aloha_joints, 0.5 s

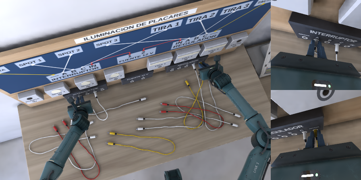R joints 85 51 -98 63 -101 35 20, 694 -412 66, 69 1 -72, 1 -100 0, 11. L joints 96 37 -117 79 -125 39 67, 686 248 67, 71 1 -70, 1 -100 -1, 10. Torso joints 347. Base. Camera 334 63 1269, 26 -8 -96, -27 -96 0
[1.680, 0.653, -2.047, 1.374, -2.178, 0.684, 1.167, 0.10, 1.476, 0.888, -1.712, 1.104, -1.771, 0.612, 0.345, 0.10, 0.347, 0.000, 0.000, 0.000]

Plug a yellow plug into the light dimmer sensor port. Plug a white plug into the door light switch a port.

[1.679, 0.650, -2.046, 1.368, -2.176, 0.683, 1.165, 0.22, 1.477, 0.890, -1.711, 1.107, -1.774, 0.612, 0.348, 0.22, 0.348, 0.000, 0.000, 0.000]
